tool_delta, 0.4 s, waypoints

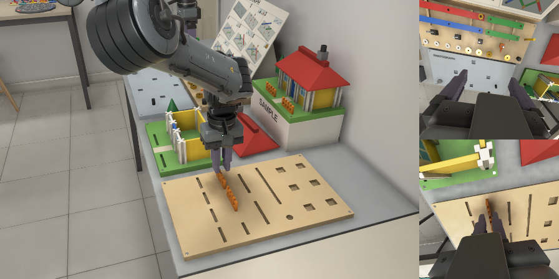R 24 558 720, 0 100 0, 95 0 30, 17. L -80 415 1254, 0 100 0, 30 0 -95, 94. Base. Camera 611, 0 55 83, 100 1 0

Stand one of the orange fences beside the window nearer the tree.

R500499530500500501500 L500500500
